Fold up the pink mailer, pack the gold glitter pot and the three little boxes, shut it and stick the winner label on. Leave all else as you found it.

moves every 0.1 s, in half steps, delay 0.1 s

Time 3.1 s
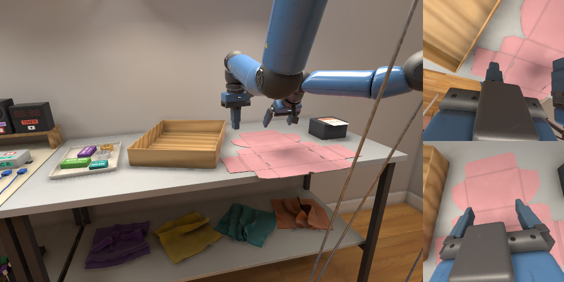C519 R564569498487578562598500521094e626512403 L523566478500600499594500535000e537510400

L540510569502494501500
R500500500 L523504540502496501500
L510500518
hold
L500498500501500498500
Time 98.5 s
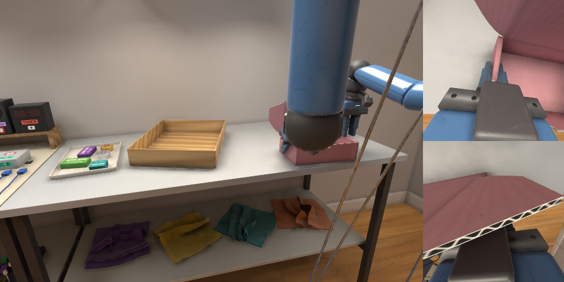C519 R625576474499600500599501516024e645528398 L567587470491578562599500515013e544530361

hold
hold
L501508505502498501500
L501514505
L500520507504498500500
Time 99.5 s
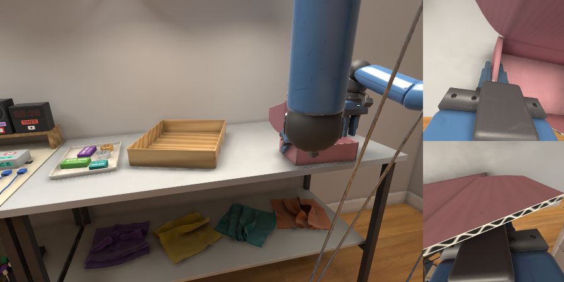C519 R625576474499600501599501516024e645527398 L567587471490575565599500515014e544530361

L498542511506500501500
L498544511
hold
R501506510497500501500 L500506507498500499500
hold
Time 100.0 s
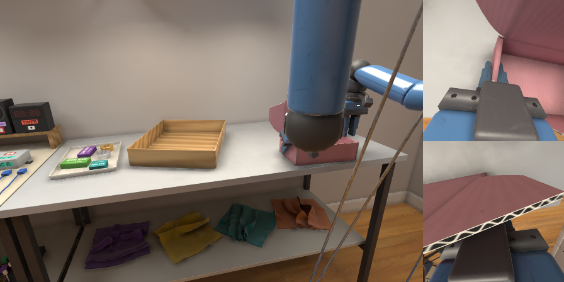C519 R625576474499600501599501516024e645528398 L567588471490575565599500515014e544530361

R500508507501500498500 L503504511502500501500
L500504500
hold
hold
R501494498
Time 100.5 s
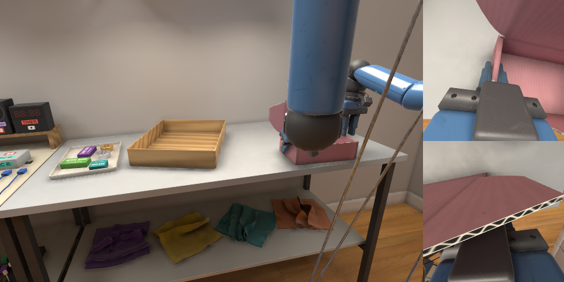C519 R625576475499600501599501516024e645528398 L567588472491576564599500515013e544530361

R507476497500500500516 L497504501
R525450497505504499500 L487504499
R549434497510510499500 L474502496
R570434501517516499500 L456502492502498501500
R582442508522518499500 L438502490502496501500
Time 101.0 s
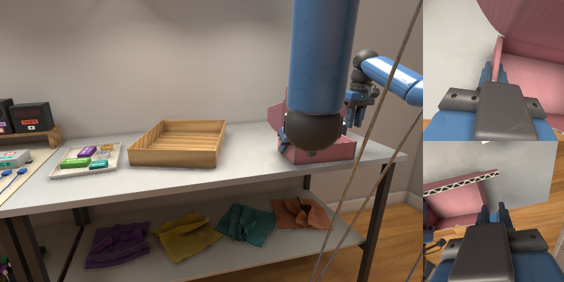C519 R633564475499600507599500511037e648528395 L564588472490576564599500516013e543530359

R587448511523520497500 L417502489502496501500
R587448511523520497500 L402502487502494501500
R588448509523520497500 L396502486502494501500
R587448511524520496500 L399502485502494501500
R587446511524520496500 L412502486502494501500
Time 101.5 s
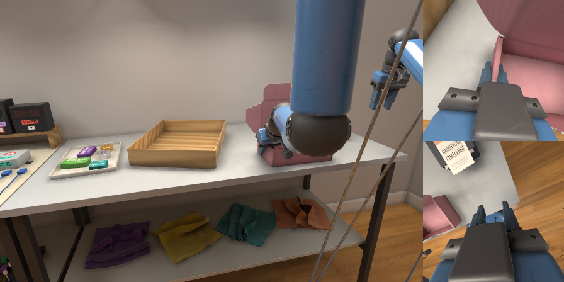C519 R657548478504596528600499491040e651529390 L540588468487576564598499520013e544530352

R581450510523520497500 L429502489
R550470507514512499500 L450502493502498501500
R515492502 L465504495503498502512
L480504497502498501500
hold
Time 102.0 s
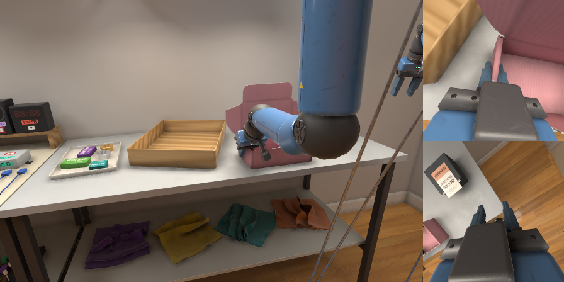C519 R671540479508591540598500480040e653529390 L525588466485575564597500523013e545529351

hold
hold
hold
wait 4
R500498500
hold
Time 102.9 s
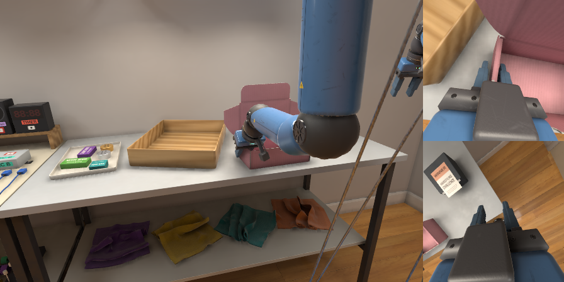C519 R671540479508591540598500480040e653529390 L525588466485576564597500523025e545529351

R500500500
hold
hold
L506478475
L509450454
L511434448
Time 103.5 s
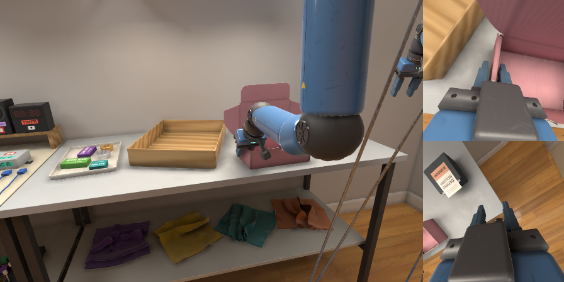C519 R671540480508591540598500480040e653529390 L526582461485576564597500523025e546529345

L506432448502498501515
L474438454498490499500
L438446464495480497500
L408456474492472498500
L388466481490468496500
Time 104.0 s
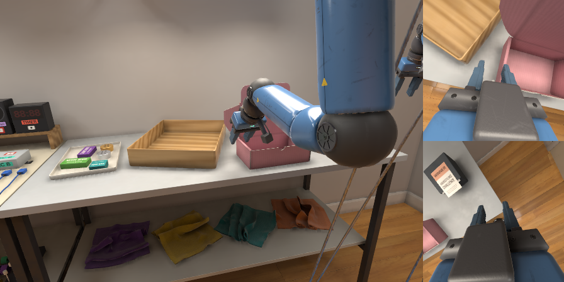C519 R671540479508591540598500480040e653529390 L515566449478578559593499536040e551527339

L381468476490464496500
L382466467490464496500
L383466457490464496500
L388464450491466495500
L394462440491466495500
